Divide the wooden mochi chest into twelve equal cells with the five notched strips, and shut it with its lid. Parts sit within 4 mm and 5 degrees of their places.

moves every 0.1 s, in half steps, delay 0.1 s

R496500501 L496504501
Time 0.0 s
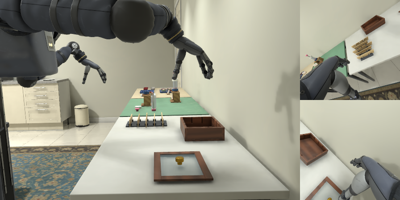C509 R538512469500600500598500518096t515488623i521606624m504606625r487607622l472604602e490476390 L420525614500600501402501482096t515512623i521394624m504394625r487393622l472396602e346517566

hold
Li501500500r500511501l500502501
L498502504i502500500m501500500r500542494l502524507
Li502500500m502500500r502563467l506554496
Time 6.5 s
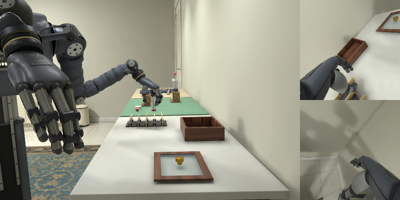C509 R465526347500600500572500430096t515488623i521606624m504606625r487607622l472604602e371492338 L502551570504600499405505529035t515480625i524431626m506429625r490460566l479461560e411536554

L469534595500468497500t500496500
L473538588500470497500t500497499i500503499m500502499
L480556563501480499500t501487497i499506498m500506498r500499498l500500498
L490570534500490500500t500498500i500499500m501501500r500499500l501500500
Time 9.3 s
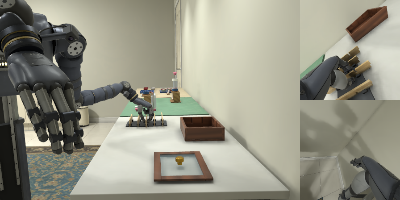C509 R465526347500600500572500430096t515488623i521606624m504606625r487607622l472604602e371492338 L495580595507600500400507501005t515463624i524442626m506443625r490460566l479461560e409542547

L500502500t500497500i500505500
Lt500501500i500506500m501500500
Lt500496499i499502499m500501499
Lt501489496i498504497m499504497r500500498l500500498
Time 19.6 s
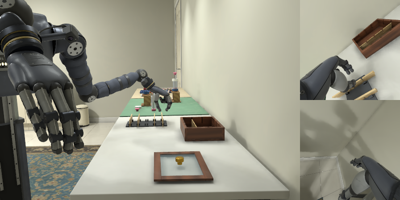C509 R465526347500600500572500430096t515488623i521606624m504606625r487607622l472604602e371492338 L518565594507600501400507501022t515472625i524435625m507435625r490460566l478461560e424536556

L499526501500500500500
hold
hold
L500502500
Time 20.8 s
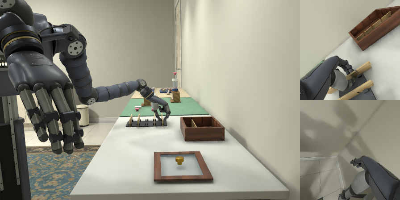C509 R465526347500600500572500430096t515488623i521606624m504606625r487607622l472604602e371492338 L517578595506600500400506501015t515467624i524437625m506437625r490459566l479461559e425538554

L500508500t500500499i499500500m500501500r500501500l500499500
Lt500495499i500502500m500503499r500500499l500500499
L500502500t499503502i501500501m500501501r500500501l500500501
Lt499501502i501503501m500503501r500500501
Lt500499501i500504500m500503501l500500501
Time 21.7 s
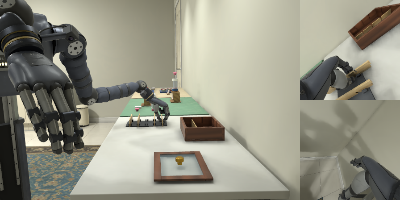C509 R465526347500600500572500430096t515488623i521606624m504606625r487607622l472604602e371492338 L517579595506600500400506501003t515462624i524444626m506444626r490460566l479461560e425539553

L500490500t501494498i499504498m500503498r500500499l500500499
L500474500t501487495i498506497m499506496r500500497l500500497
L500444500t501488495l501500497
L501422499t501488496i499506498m500506497r500500497
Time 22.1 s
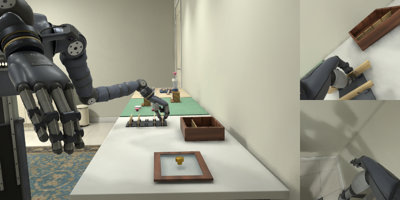C509 R465526347500600500572500430096t515488623i521606624m504606625r487607622l472604602e371492338 L517576595506600500400506501000t515461624i524446625m506446625r490460565l478461558e425538554

L515416483r500500497l501499498
L529428467l501499498
L550458445r500500497l500500498
L566488427r500500497l500500498
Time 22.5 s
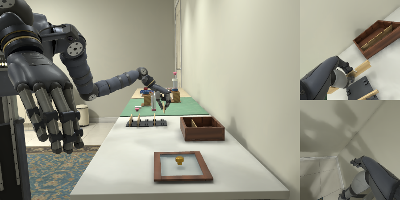C509 R465526347500600500572500430096t515488623i521606624m504606625r487607622l472604602e371492338 L520559592507600500400507501000t515460624i524446625m507446625r490460561l479460555e426534558

L573502417
L573504417r500499498l500499498
L572502419
L572500419
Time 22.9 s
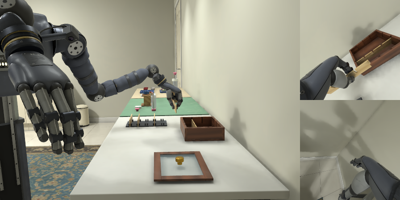C509 R465526347500600500572500430096t515488623i521606624m504606625r487607622l472604602e371492338 L535558574506600500400506501000t515460624i524446625m507446625r490460558l479460553e435535556

L572502419499502499500r499499499l500499499
L572502419
L572502419t502487495i498507498m499507497
L570504420t502485494i498507497r500499499
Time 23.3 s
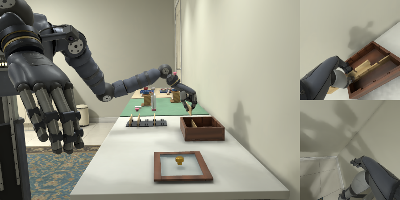C509 R465526347500600500572500430096t515488623i521606624m504606625r487607622l472604602e371492338 L551558556506600499400506502000t515460624i524446625m507446625r490459557l478458552e448535553

L566510427t502483493i498508496m499509496
L554518438r500498499
L532524461t502484494i498508497
L512526486
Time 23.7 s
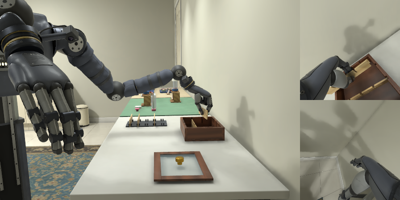C509 R465526347500600500572500430096t515488623i521606624m504606625r487607622l472604602e371492338 L565560540506600500400506502000t515460624i524446625m507446625r490458556l478458551e461533547

L500520497t501487495i498507498m499507496
Lt501489496i499506498m499506497
L500502500
hold
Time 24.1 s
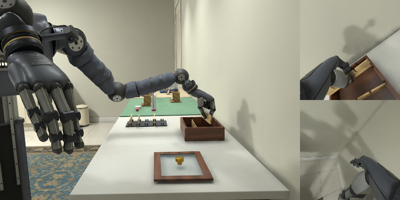C509 R465526347500600500572500430096t515488623i521606624m504606625r487607622l472604602e371492338 L567563538506600499400507502000t515460624i524446626m507446625r490457556l478458551e462534546

hold
L500504500504502499500
L499508499506504497500
L497518500504506499500
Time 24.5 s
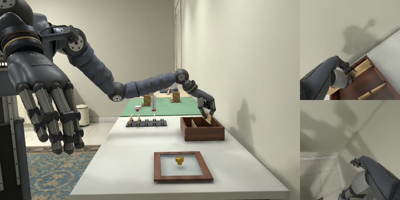C509 R465526347500600500572500430096t515488623i521606624m504606625r487607622l472604602e371492338 L567563538507600500400507503000t515460624i524446625m507446625r490457556l478458551e462534546

L497526500504504499500
L500528500
L500524500
hold
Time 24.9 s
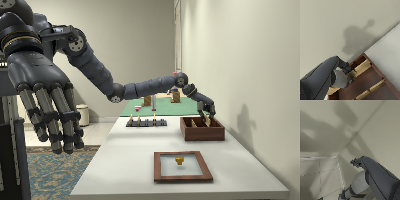C509 R465526347500600500572500430096t515488623i521606624m504606625r487607622l472604602e371492338 L567568538508600503400508506000t515460624i524446625m507446625r490457556l478458551e460535545

hold
L500502500
hold
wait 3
L500502500497500500500
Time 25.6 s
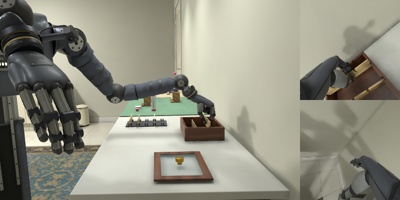C509 R465526347500600500572500430096t515488623i521606624m504606625r487607622l472604602e371492338 L567569538508600503400508506000t515460624i524446625m507446625r490457556l478458551e460536545

L500506500
L500510500
L500512500
L500512500
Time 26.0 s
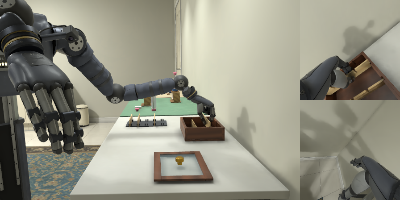C509 R465526347500600500572500430096t515488623i521606624m504606625r487607622l472604602e371492338 L567570538508600502400508506000t515460624i524446625m507446625r490457556l478458551e460536545

L500512500
L500514500
L500514500
L500512500
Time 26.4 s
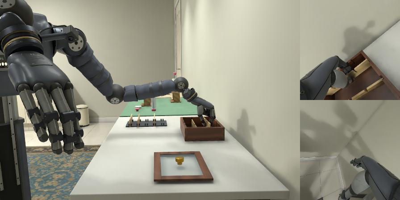C509 R465526347500600500572500430096t515488623i521606624m504606625r487607622l472604602e371492338 L567573538508600502400508506000t515460624i524446625m507446625r490457556l478458551e460536544

L500512500
L500514500
L500514500
L500514500
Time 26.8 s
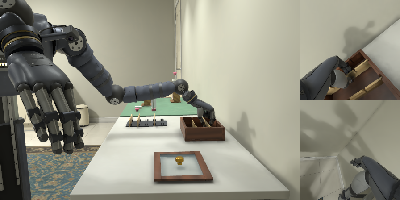C509 R465526347500600500572500430096t515488623i521606624m504606625r487607622l472604602e371492338 L567575538508600502400508506000t515460624i524446625m507446625r490457556l478458551e460537543

L500512500
L500512500
L500512500
hold
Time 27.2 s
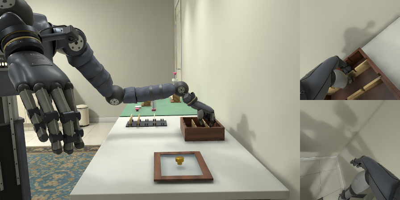C509 R465526347500600500572500430096t515488623i521606624m504606625r487607622l472604602e371492338 L567578538508600502400508506000t515460624i524446625m507446625r490457556l478458551e460537543

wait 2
Lt500494498i499503499m500503499
Lt499500500i500501500m500501500
Lt500501500i500498500m500498500
Lt500502500i500497500m500497500
Lt500503500i500496500m500496500
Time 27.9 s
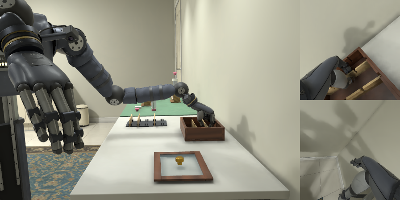C509 R465526347500600500572500430096t515488623i521606624m504606625r487607622l472604602e371492338 L567578538508600502400508506002t515462624i524445626m507445626r490457556l478458551e460538543

Lt500505500i500495500m500495500r500501502l500501501
Lt500504500r500500504l500500503
Lr500501504l500501504
Lr500503504
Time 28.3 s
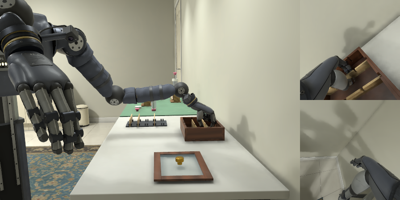C509 R465526347500600500572500430096t515488623i521606624m504606625r487607622l472604602e371492338 L567578538508600502400508506012t515466624i524439626m507440625r490457558l478459553e460538543

Lr500503504l501502504
L500496500t500505500i500496500m500496500r500501505
L500482500l501501503
L499460501r500500502
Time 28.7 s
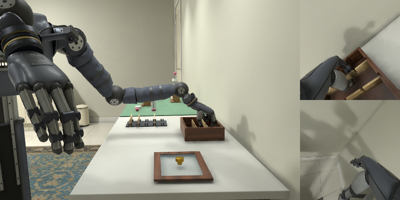C509 R465526347500600500572500430096t515488623i521606624m504606625r487607622l472604602e371492338 L567578538508600502400508506015t515468624i524438626m507438626r490460564l479461557e460538543

L499432501r500500501l500500501
L480428514l500500501
L449446534
L423474550499498501500
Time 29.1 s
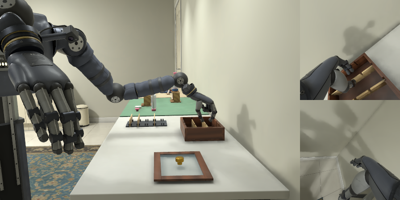C509 R465526347500600500572500430096t515488623i521606624m504606625r487607622l472604602e371492338 L565565540508600502400508506022t515472624i524435626m507435626r490460566l479461559e459535546

L412490558
L408500562
L408504562
L409504561
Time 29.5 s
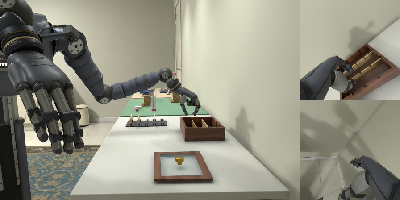C509 R465526347500600500572500430096t515488623i521606624m504606625r487607622l472604602e371492338 L547561552508600502400508505022t515472624i524435626m507435626r490460566l479461560e442537552

L409504561499498501500
L409504561
L409504561e426498501
L409502561
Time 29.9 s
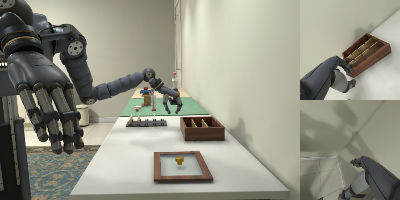C509 R465526347500600500572500430096t515488623i521606624m504606625r487607622l472604602e371492338 L527561565508600501400508504022t515472624i524435626m507435626r490460566l479461560e424538554

L410502562499498501500
L410502562
L409504561
L409504561
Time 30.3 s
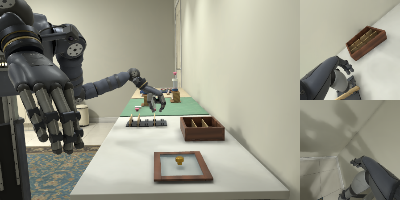C509 R465526347500600500572500430096t515488623i521606624m504606625r487607622l472604602e371492338 L507561579508600500400508503022t515472624i524435626m507435626r490460566l479461560e408536553

L410504559
L410504559499498501500
L409502561
L419516554
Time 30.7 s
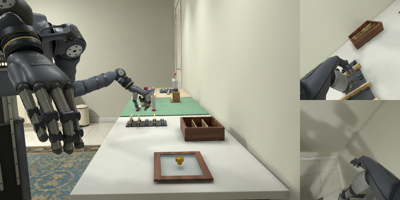C509 R465526347500600500572500430096t515488623i521606624m504606625r487607622l472604602e371492338 L487562592508600500400508502022t515472624i524435626m507435626r490460566l479461560e395532552

L436540543
L458548528
L483542511
L499530501
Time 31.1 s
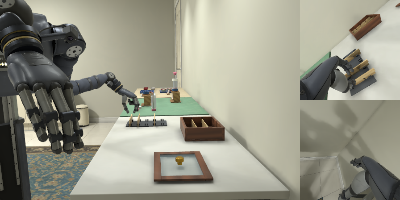C509 R465526347500600500572500430096t515488623i521606624m504606625r487607622l472604602e371492338 L472568602507600500400507502022t515472624i524435626m507435626r490460566l479461560e390531550

hold
hold
hold
L500508500e504504496
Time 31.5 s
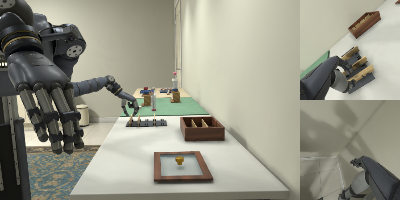C509 R465526347500600500572500430096t515488623i521606624m504606625r487607622l472604602e371492338 L472571602507600500400507502022t515472624i524435626m507435626r490460566l479461560e391532549

L500518500t500496500i500504500m500504500
L500528500500498500500t500497499i499503499m499502499
L499534499t501491498i499505498m499505498r500500498l500500498
L497530500t500499500i500501500m500501500r500500501l501500500
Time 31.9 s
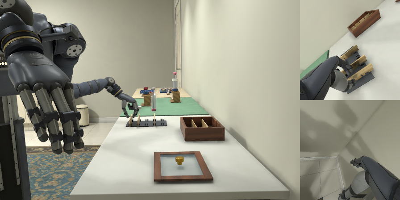C509 R465526347500600500572500430096t515488623i521606624m504606625r487607622l472604602e371492338 L472575602507600500400507501017t515469624i524438625m506438625r490460566l479461560e392534548

L499522501t500495499i500503500m500503499r500500499l500500499
L500512500t501491497i499506499m500505498r500500497l500500498
Lt500501501i500500501m500500501r500500501l500500501
Lt500500501i500499500m500500501r500500501l501500501
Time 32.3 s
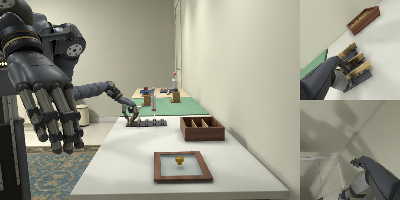C509 R465526347500600500572500430096t515488623i521606624m504606625r487607622l472604602e371492338 L472579602507600500400507501006t516462622i523442624m506441624r490460564l478461558e392535547

L500502500t500496499i500502499m500502499r500499499l501499499
Lt501486495i499508497m500508497r500500497l501500497
Lt499501501i500501501m500501501r500500501l500500501
Li500497501m500498501
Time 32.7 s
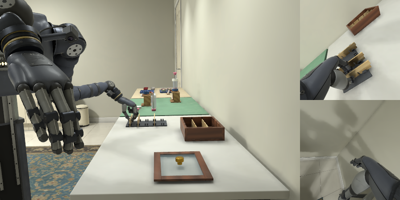C509 R465526347500600500572500430096t515488623i521606624m504606625r487607622l472604602e371492338 L472579602507600500400507501001t516459622i523444624m506444623r490459563l479460557e392535547

Lt500497499i500500499m500500499r500500501l500500501
Lt501487496i499506498m500506498r500500497l500500497
L500496500t502486495i499507498m500507498l501500497
L500484500m499507498r500500497
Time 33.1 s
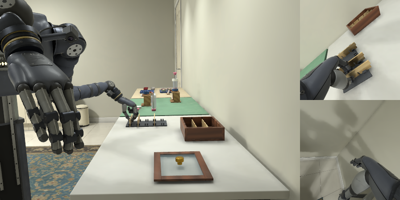C509 R465526347500600500572500430096t515488623i521606624m504606625r487607622l472604602e371492338 L472579602507600500400507501001t515459623i523443624m506443624r490460564l479461558e392535547

L500460500i499506498m499507497r500500497l501499498
L500432500l500500498
L504418496500498500500t501488495r500500497l500500498
L517420486499492501500r500499497l500500498e505492511
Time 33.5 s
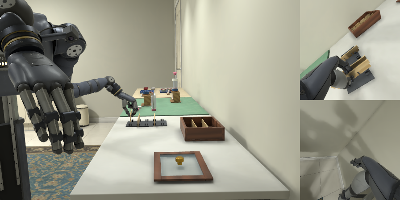C509 R465526347500600500572500430096t515488623i521606624m504606625r487607622l472604602e371492338 L472570602507600500400507501000t516459623i523444624m506445624r490460560l479460555e390532549

L538442473500482500500e520518498
L558476457500472500500e523528487
L568496447500466500500i499507498r499499498l500499499e526530484
L573500443500464500500e534532484
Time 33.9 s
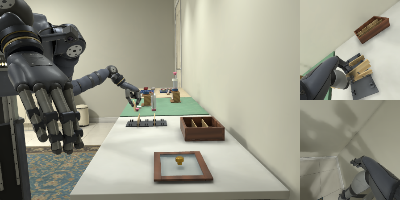C509 R465526347500600500572500430096t515488623i521606624m504606625r487607622l472604602e371492338 L480557596507600501401507488000t515459623i523444624m506445624r491459558l479460553e393534548

L573504443500462500500e546534484
L573504443500462500500r500498499l500499499e557534485
L573502443500464500500e567534484
L573502443500464500500e574532482
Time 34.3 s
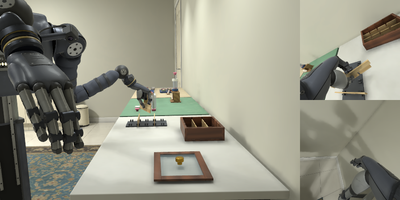C509 R465526347500600500572500430096t515488623i521606624m504606625r487607622l472604602e371492338 L495557584506600503408507461000t515459623i523445625m506445624r490458556l478459552e403542544

L574502444500462500500
L574502444500462500500
L571502444500464500500
L571502444500464500500
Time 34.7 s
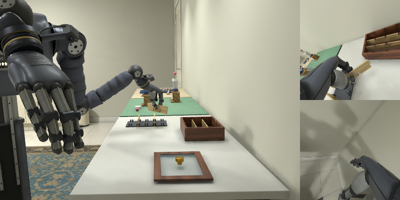C509 R465526347500600500572500430096t515488623i521606624m504606625r487607622l472604602e371492338 L512557571505600504423507437000t515459623i523445625m506445624r490457556l478458551e420549539

L573502443500464500500
L573502443500462500500
L572502446500462500500
L572502446500464500500e597486466
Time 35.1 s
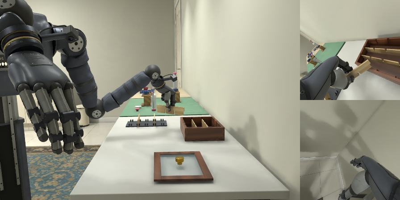C509 R465526347500600500572500430096t515488623i521606624m504606625r487607622l472604602e371492338 L527557558504600505443507418000t515459623i523445625m506445624r490457556l478458551e441551532

L573502443500464500500e596480465
L573502443500464500500
L573502443500464500500
L573502443500464500500
